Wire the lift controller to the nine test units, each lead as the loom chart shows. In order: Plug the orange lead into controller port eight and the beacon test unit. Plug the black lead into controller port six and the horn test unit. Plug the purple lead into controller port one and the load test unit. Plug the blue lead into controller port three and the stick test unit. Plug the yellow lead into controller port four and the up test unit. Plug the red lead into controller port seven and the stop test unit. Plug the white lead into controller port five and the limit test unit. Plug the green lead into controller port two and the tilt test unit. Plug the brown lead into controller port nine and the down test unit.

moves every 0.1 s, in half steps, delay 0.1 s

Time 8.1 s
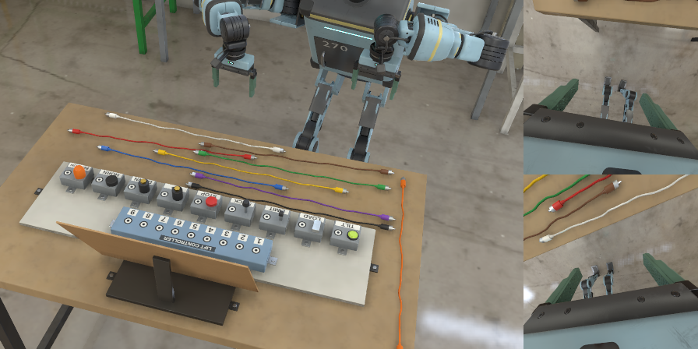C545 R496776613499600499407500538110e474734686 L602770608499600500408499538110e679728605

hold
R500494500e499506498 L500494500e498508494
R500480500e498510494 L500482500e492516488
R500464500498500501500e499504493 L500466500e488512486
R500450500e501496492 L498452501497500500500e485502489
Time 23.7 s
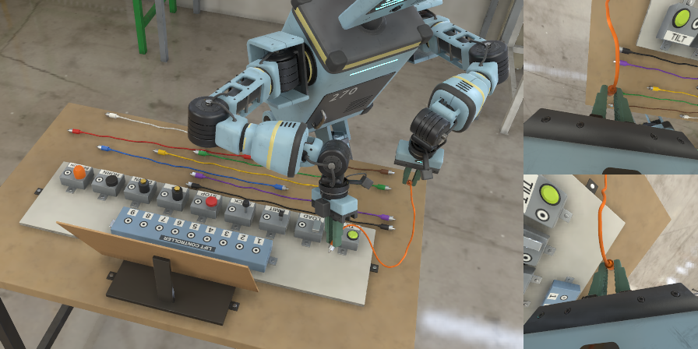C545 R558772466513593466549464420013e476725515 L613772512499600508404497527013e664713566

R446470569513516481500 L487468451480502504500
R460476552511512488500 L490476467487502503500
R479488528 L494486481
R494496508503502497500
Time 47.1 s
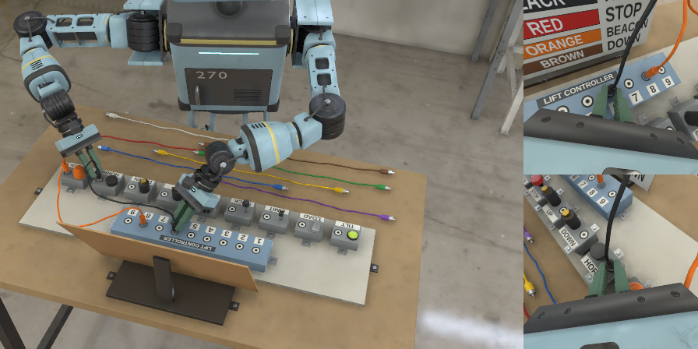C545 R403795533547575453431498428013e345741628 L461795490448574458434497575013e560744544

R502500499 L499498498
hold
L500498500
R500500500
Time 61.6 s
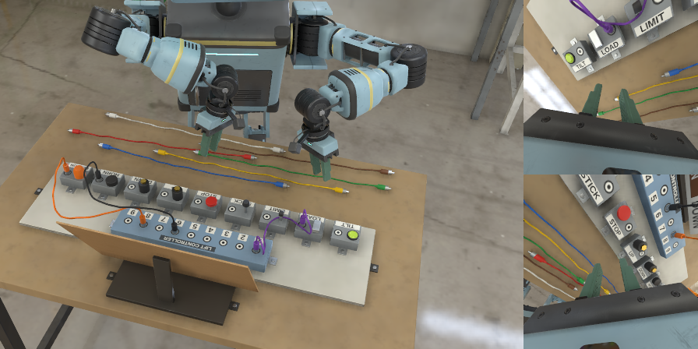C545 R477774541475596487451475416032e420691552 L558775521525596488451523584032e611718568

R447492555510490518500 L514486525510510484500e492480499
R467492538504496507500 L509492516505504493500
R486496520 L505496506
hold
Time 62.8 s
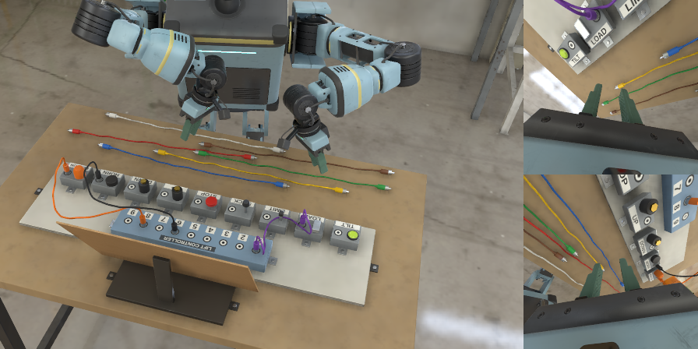C545 R462773559466594493451476416032e410689567 L551773528531594490463522590032e604715568

L498496507 B445495439
B446495441
B454496448
B467497462
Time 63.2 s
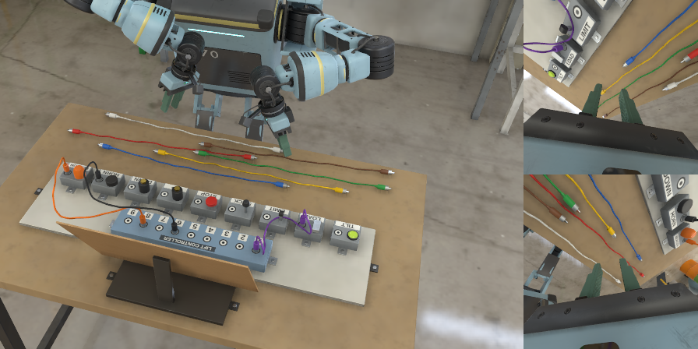C545 R447772589466594498437476426032e397689605 L529772544529594484479523595032e588715572

B483498479
hold
hold
hold
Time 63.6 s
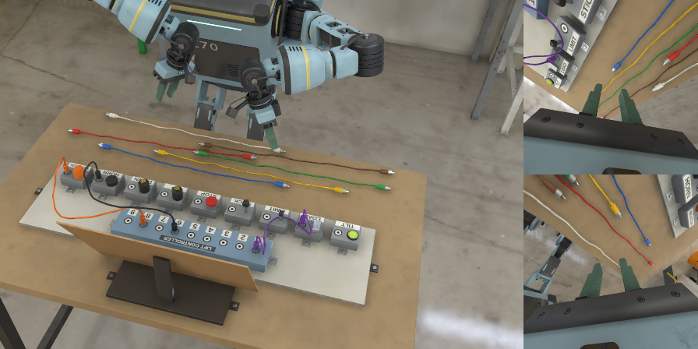C545 R444773594466594499435476428032e395689613 L525773546529594483483522596032e584715573

hold
hold
hold
hold
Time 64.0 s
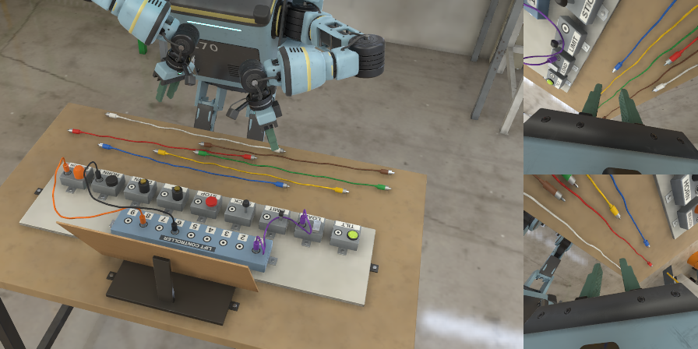C545 R444773594466594499435476428032e395689612 L525772546529594483483522596032e585715573

hold
hold
R494502500501500502508 L500502500502500499508
R470514489507496505500 L505514496504504492500
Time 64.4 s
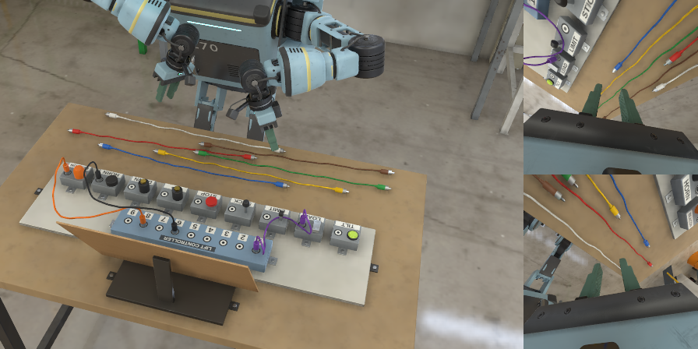C545 R444773594465594500435476428036e395689612 L525773546529594483483522596038e584715573

R438528476515490511500 L509528492504510483500
R409536467523482517500 L512534490508516472500e465502483
R391536461528478524500 L515536487511520464500e450486482
R385536461532474528500 L518536487512524458500e441488480
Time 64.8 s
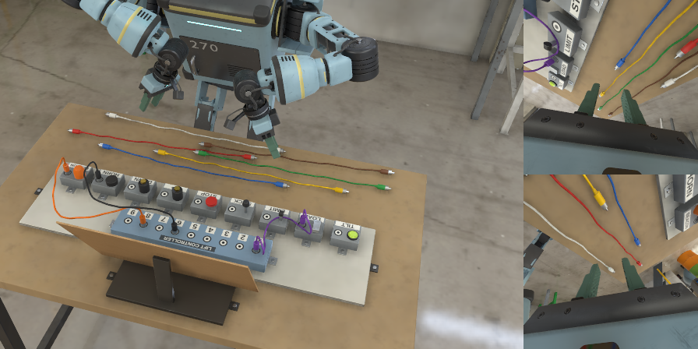C545 R426779588454588509446480418040e389696611 L527780544544588485497518598040e577715570

R385538461534472531500e496536483 L518538487512526456500e432492479
R392546463537472531500e509542474 L517546489514526454500e424498478
R405552465534474531500e518546469 L515550487513524457500e425512480
R430560476526478525500e523550468 L511558491510520465500
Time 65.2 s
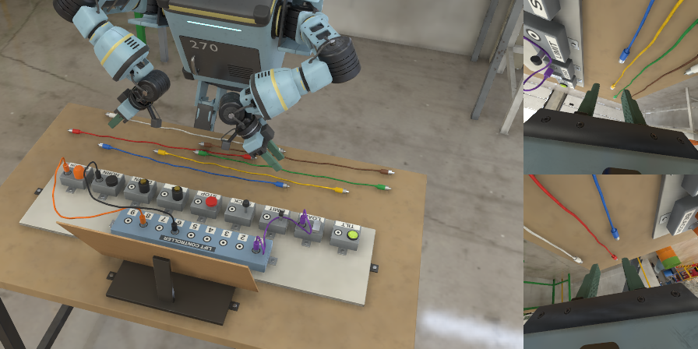C545 R403789580433572520466494406040e390705606 L531789541568571482520506598040e562715565

R459556485517484517500 L507556496507514478500
R484538493509492508500 L504536499504506489500
R496518498 L502518499500502497500
R500504500 L500506500
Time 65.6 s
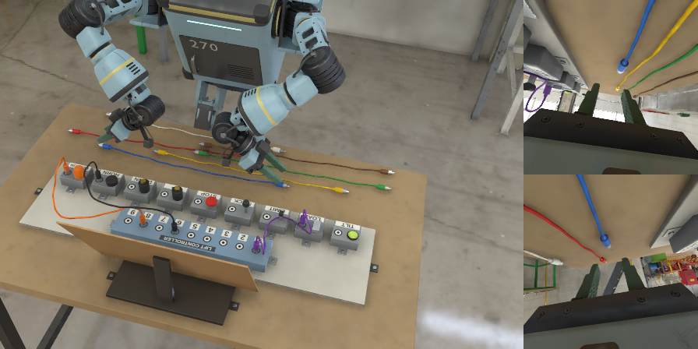C545 R398797578426564521473501404040e392712602 L532798540574564480527500596040e556721563

hold
hold
hold
R503520500500498500481 L499520511500500500481
R503538500e499538490 L500540521
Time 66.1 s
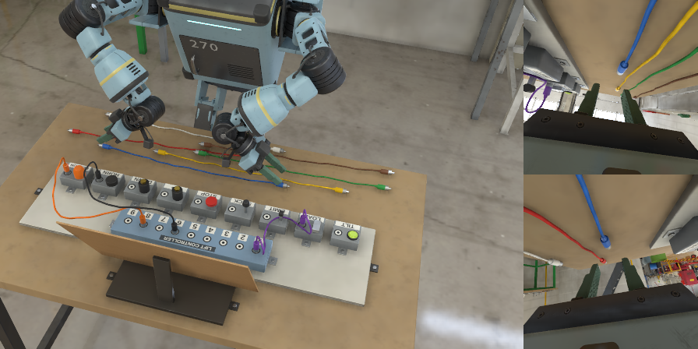C545 R398798578426565520473500404039e392713602 L532798541574564479527500596040e556722563

R501544502e491548492 L501546517
R500536500498500501500e495538494 L501536507
R500526500e499526496 L500526503
R500520500e500516497 L500522503
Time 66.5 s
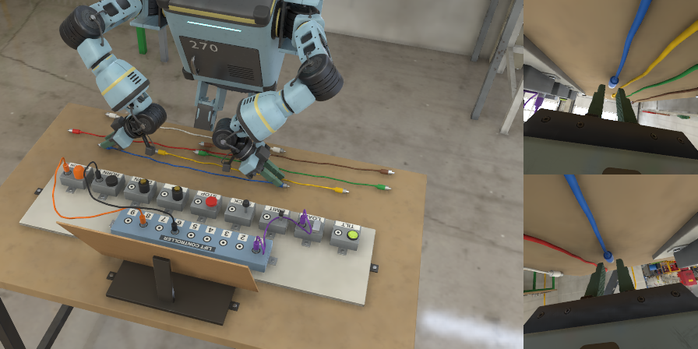C545 R398806578426564520474500403021e392721600 L532807544574564479527500596021e554727562

R500514500e503508497 L500514500
R500510500500500500479 L500510500500500500479
hold
hold
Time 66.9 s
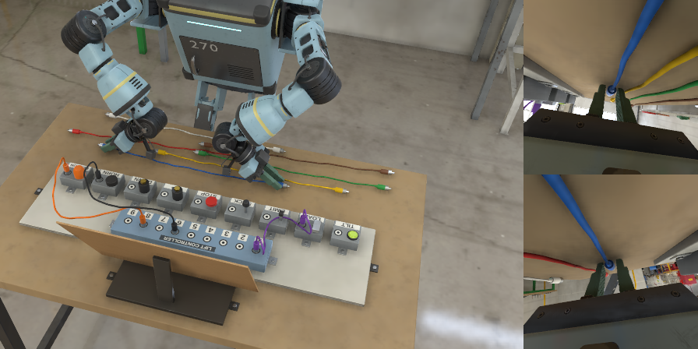C545 R398809578426564519474499403015e392722600 L532810544574564479527500596014e553729562

hold
R501498502 L501498502
R504470499500500497500 L500470500503498503500
R510436494498502494500 L496434495501496507500
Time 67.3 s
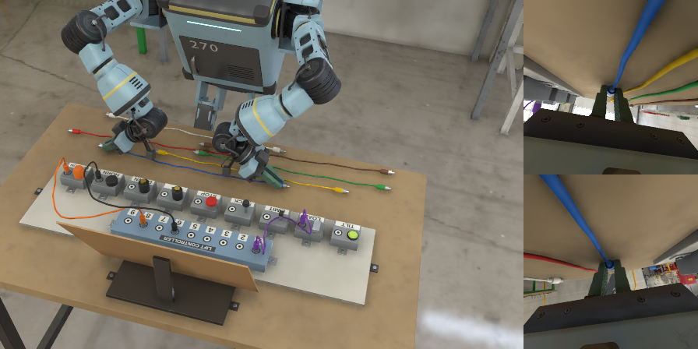C545 R398807578426564519474500403014e392721600 L532808544574565480526500596013e555727562

R525410484491506487500 L491408487496492517500e537436513
R542402475483510477500 L486400478492486528500e548430520
R560406462478514468500 L480404464493480538500
R573418454475514464500 L475416455492478543500
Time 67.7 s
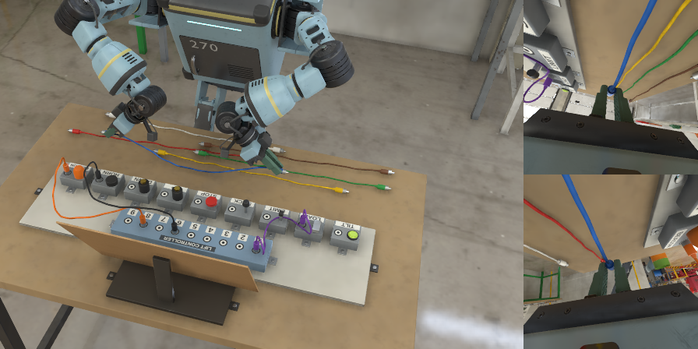C545 R407786572439577516467493406014e388707606 L529787539562577483516509598013e564714566

R582436446473516462500e500470513 L473436450489478546500
R589442441472516461500e510478505 L470442446488478547500
R594454441474516460500e510490499 L469454445488478547500
R596462437474516460500e515498493 L466462442488478547500
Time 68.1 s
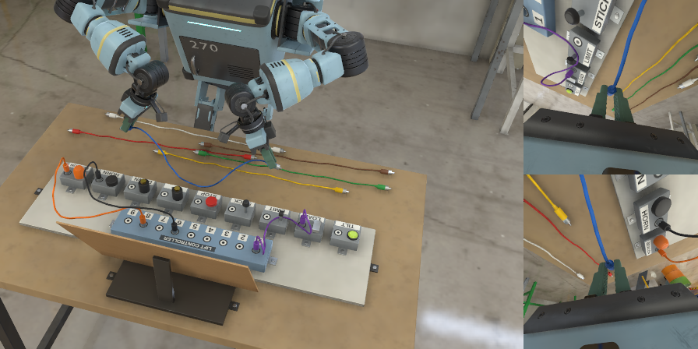C545 R426774561465593504454487412014e389703607 L523774528534593485495518598013e573711569

R598474436472518461500e518502490 L464474439489476549500
R599484434472518461500e521512485 L464484439489476549500
R602490432471516459500e520518483 L464488439488478547500
R604494430471516459500e521522482 L463492437486478549500
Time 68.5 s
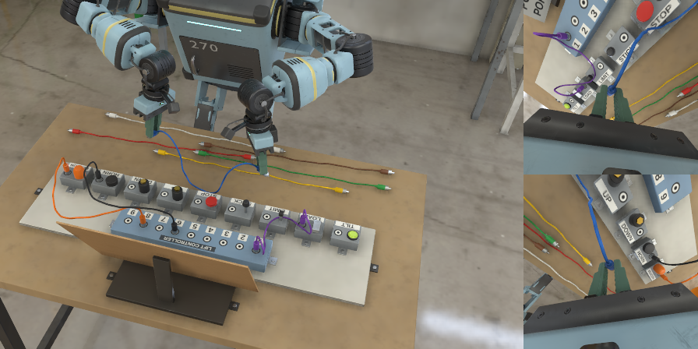C545 R447769547493599487439486422014e394705604 L515769515503598481471519594013e577714570

R602500432472516461500e527524480 L461500436488478547500
R604508430472516461500e530532477 L460508434488478547500
R602516429473516462500e535536476 L458516436489478546500
R601522430473516462500e540538476 L460520437488478544500e503522497
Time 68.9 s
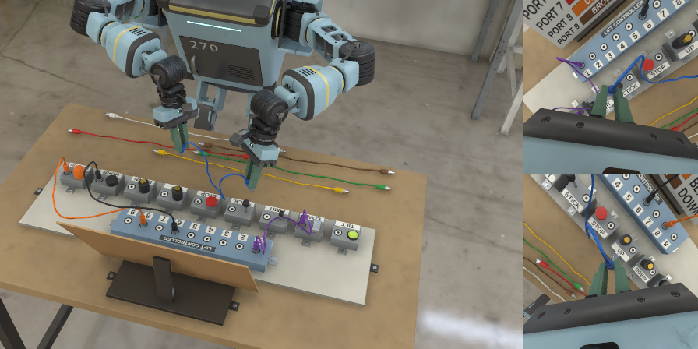C545 R469770532518593468427491432014e401711599 L506770501474592471450513586013e578720569

R599532432475514464500e547546476 L458530438488480542500e495542491
R595542433476514468500e555554475 L457540440490482537500e488558489
R589550432480512473500e564558477 L457552440492486531500e473554486
R577568440486508480500e573566480 L460566447494490524500e460552481
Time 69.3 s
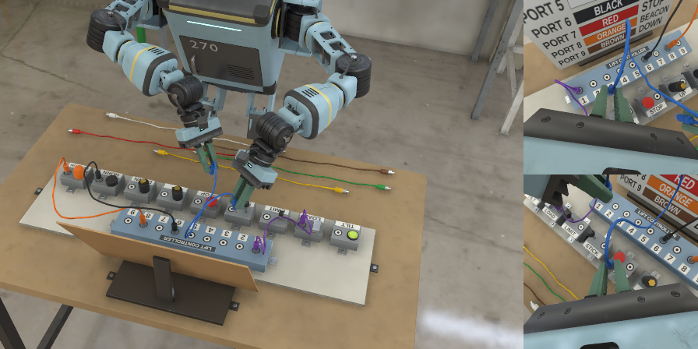C545 R490777517535580451419499441014e413721594 L498778488455580461437502577013e575730566

R555562453 L466560460
R535556470 L474556475
R517538486 L482536489
R506520495 L492518496
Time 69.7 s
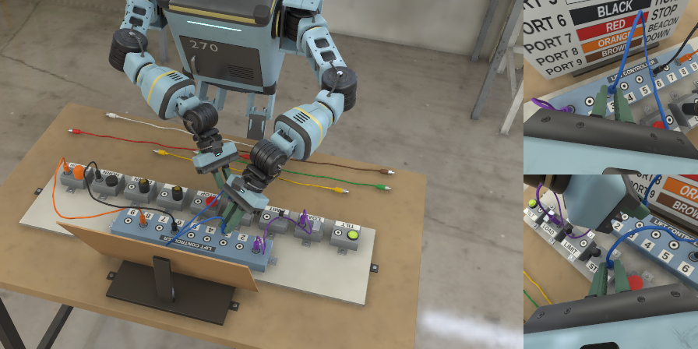C545 R499788510537577448418500442014e424732592 L492788481451577459435500576013e567737564

hold
hold
R500502500
hold
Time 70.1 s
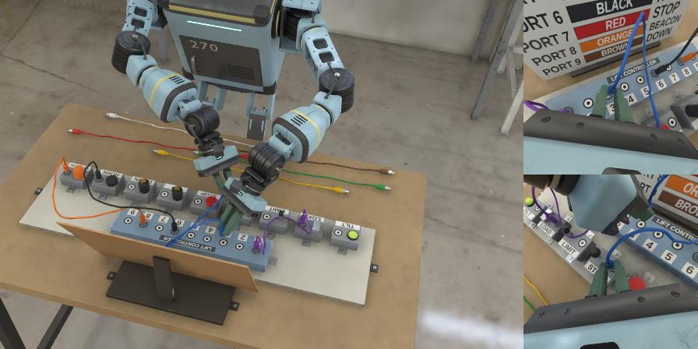C545 R499789510537577448419500442014e425732592 L492789481451577458435500576013e567738564

hold
hold
hold
hold
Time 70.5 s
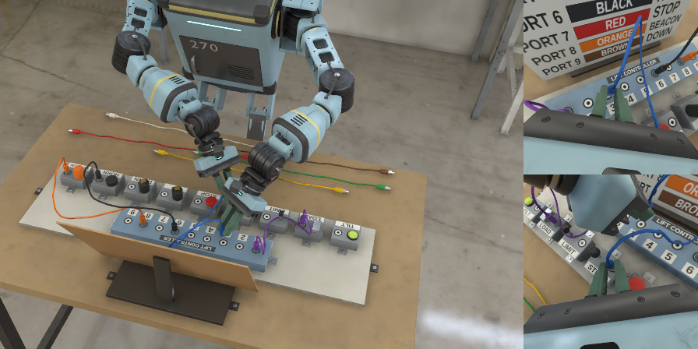C545 R499789510537577448419500442014e425732592 L492789481451577458435500576013e567738564

R503506497497500500500 L502508499501500502500
R505510496 L502514499
R503512497497500500500 L502516499501500502500
R502510499 L500512500
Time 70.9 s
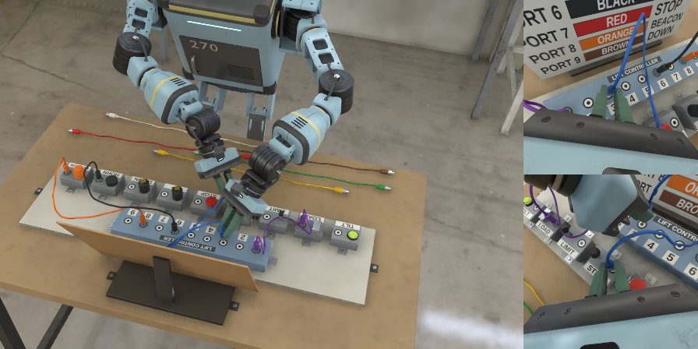C545 R499791509537576447419499442014e425733592 L492791481451577459435499576013e567739564

R500512500 L500512500
R500512500 L500514500
R500516500 L500518500
R500522500 L500524500
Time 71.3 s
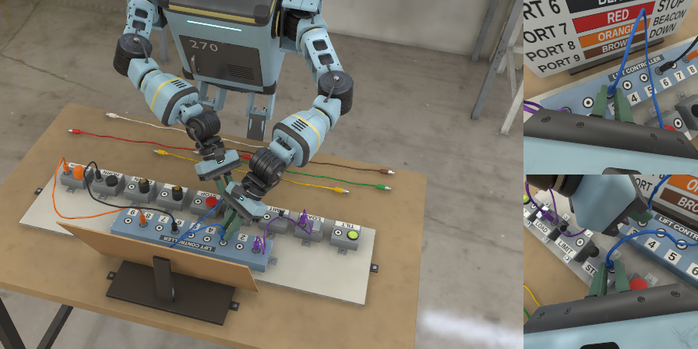C545 R499792509537576446419499442014e425735592 L492793481450576459435499576013e567740564

R498528501 L501528502
R498532501 L501532502
R498532501 L501532502
R498522501 L500524500
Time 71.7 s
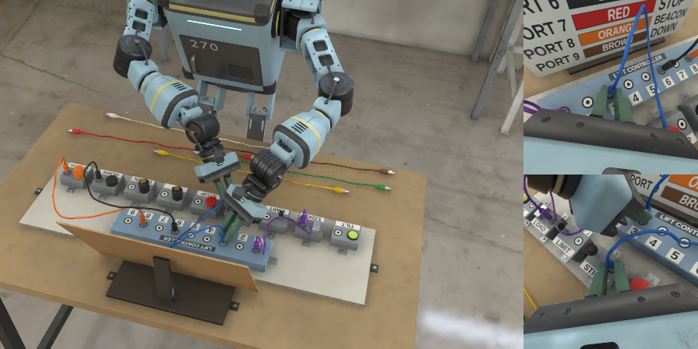C545 R499794509538574445419499442014e425736592 L492795481449575457435499576013e567742564

R500512500 L500512500
R502500499 L499500498
R502498499 L499498498
R500498500
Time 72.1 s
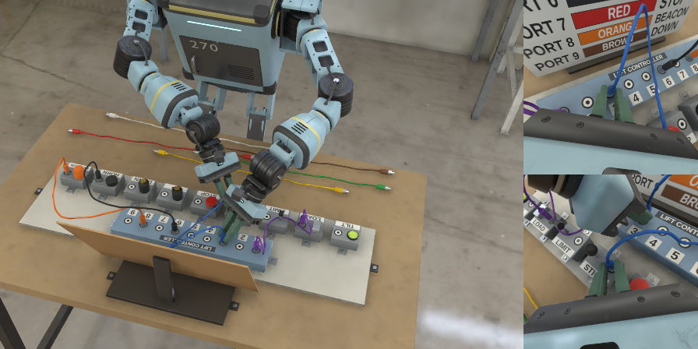C545 R499794509537576446419499442014e425736592 L492795481450576459435498576013e567742564

hold
hold
R500498500500500500510 L497498500500500500510
hold
L500498500
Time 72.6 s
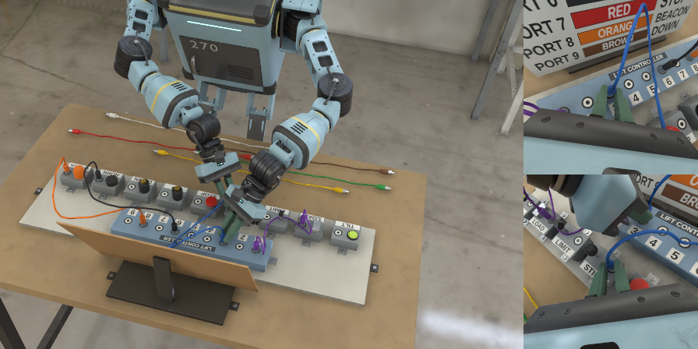C545 R499794509537576446419499442024e426736592 L492795481450577459435498576023e566741564

hold
R497492505 L509488513e521482503
R490472513e479468500 L518466537
R483454523 L533442561
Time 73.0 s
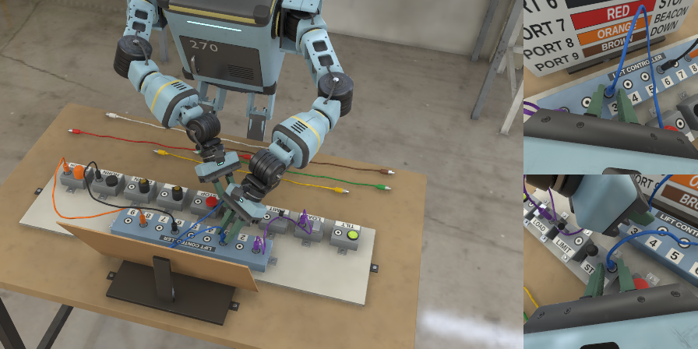C545 R499792510537576446418499442024e423733592 L493793483450577459435499576023e571738565

R476442534 L548428578
R468442543503498503500 L560426586503502497500
R461442546506496508500 L567430588505504490500
R456446553513494515500e458442515 L574436587507510481500e570456548
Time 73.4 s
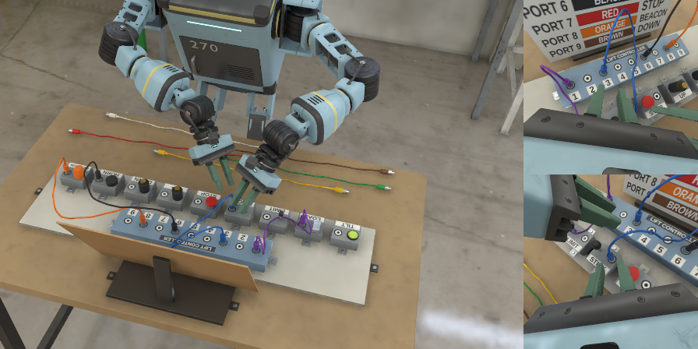C545 R493780518536577447419498441024e412722594 L504777499452577459435500576023e591729574

R450452561518490524500e466438518 L581444586509514471500e557456546
R442460570523486533500 L588454582510520463500e548464541
R436470576528482539500 L594466577512524453500e534472531
R436478576531482542509e495470510 L595476566514524449509e521474524
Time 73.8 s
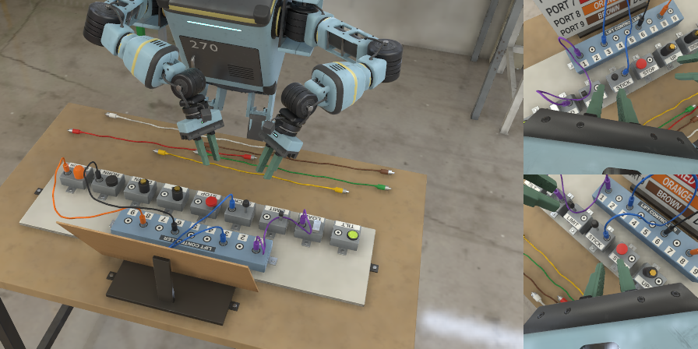C545 R481771531524589460425491435024e406709598 L522766517467589468446510583023e602721583

R436486573532482544500e503468510 L592486556514526449500e513474518
R437500571535482544500e512472508 L588502551516526447500
R442500568532482544500 L583506542513526447500
R443512566532482544500 L581518536514526446500
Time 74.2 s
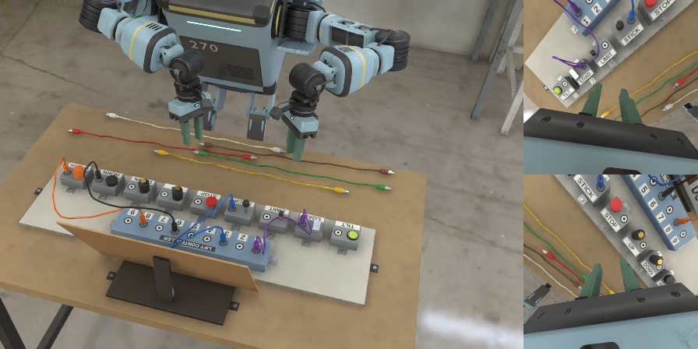C545 R468768546497599483438485423033e407703600 L541764529498598480467519593032e604717587

R444518563532482544500 L578524531514526446500
R444524561533482545500 L573530527514524446500
R447530558533480545500e532502494 L570538524513524447500
R449536557533480545500 L569546520513526447500
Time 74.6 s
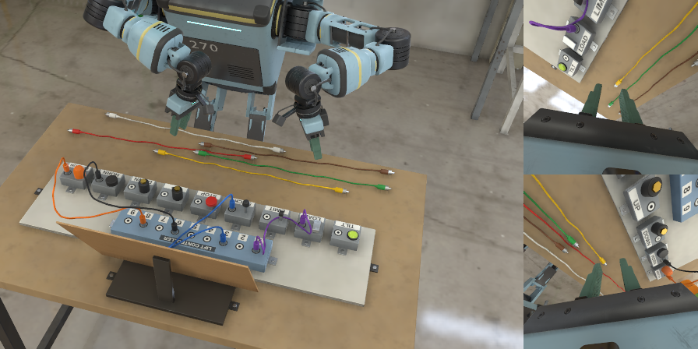C545 R456773560467594503453486413033e412703599 L557770535532593485492518598032e604718586

R452544554532482544500 L567554517513526447500
R455558552532482544500 L560566515513524447500e484514482
R458572546531482542500 L554580512513524447500e478518474
R467576536524486535500 L542584506509520458500
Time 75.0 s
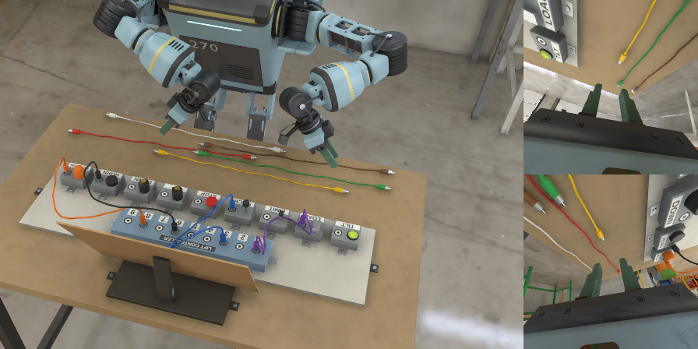C545 R446783571437576516469494405033e420711596 L571783538563576484516507598032e601721583

R481574524514492522500e532554486 L528580505506514474500
R492552512506496510500e525534492 L513556502502506487500
R498532504 L504532502
R500514500 L500512500
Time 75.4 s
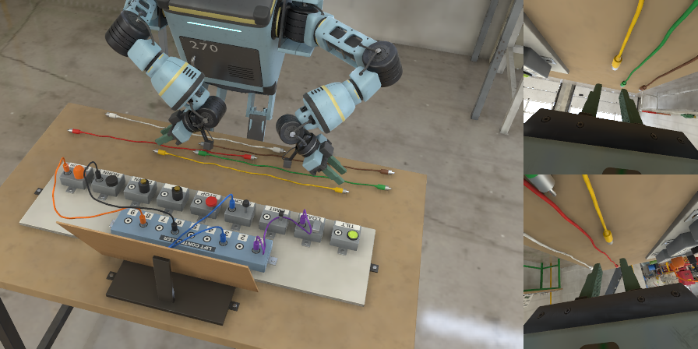C545 R442797575426565519475500403033e425719594 L576798539574565481525500597032e597726579

R500504500500500500500
L500500500
hold
hold
R499518496500500500489 L498518501499502498489
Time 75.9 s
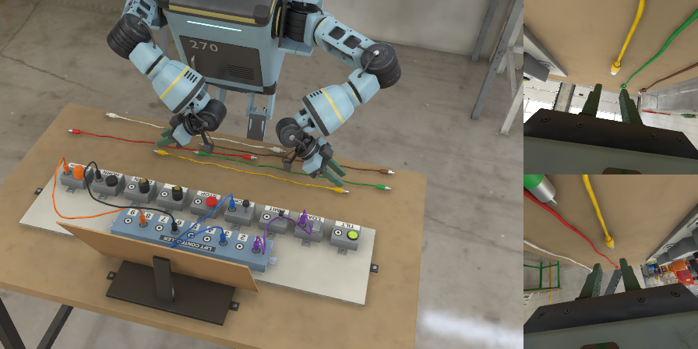C545 R442798575426565519475500403033e425720593 L576798539574565481525500597032e597726579

R498536491501498502500 L498538501
R498542491 L500544500
R499536496 L500536500
R500528500 L501526502
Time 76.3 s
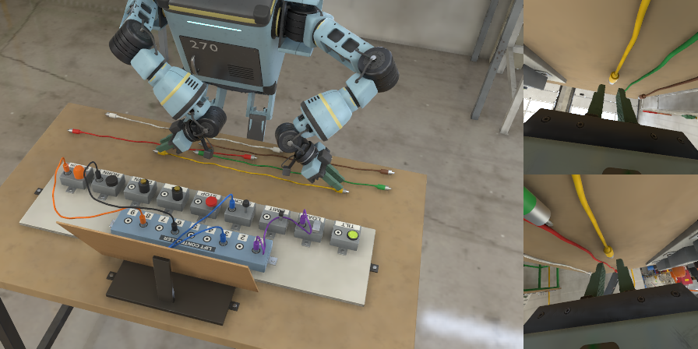C545 R441805574425564519475500403022e426726593 L576805539574564480526500597021e595730577

R500520500 L501520502
R500512500 L500514500
R500510500500500500479 L500510500500500500479
hold
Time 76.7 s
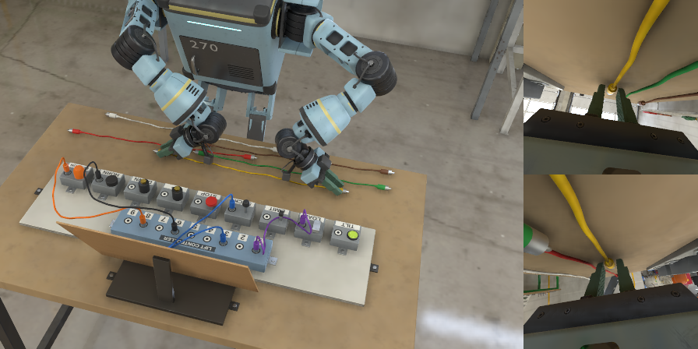C545 R441809574426564519476500403021e427729592 L576809539574564480526500597021e595732576

hold
hold
R501496502 L498496501
R500468500500500497500e494470502 L496468501500500503500
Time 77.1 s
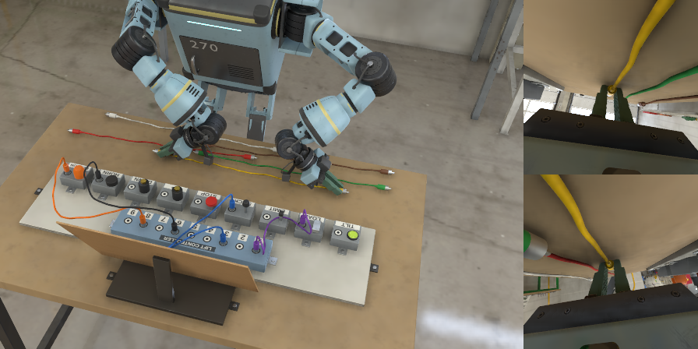C545 R442809574425564519476500403013e427729592 L576809539574564480526500597013e595732576

R499434496498502494500e484442506 L492434499500498506500
R500410487491506484500 L479406500496492517500
R502402480486508475500 L465394499493486529500
R501404470480510467500 L449394496491480539500e522456523
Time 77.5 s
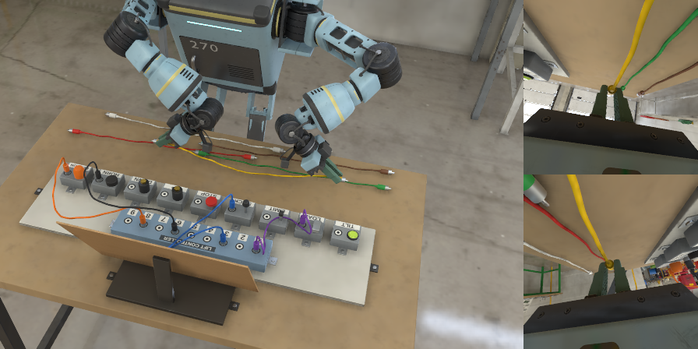C545 R442791571434573517473497404013e419714595 L571791539566572482520506598013e600724581

R501416465478512461500 L438406492491478545500e511460519
R501430457478514458500 L430420489489476546500
R501444455478514458500 L426432487489476549500
R502458453477514457500 L420446484489476549500
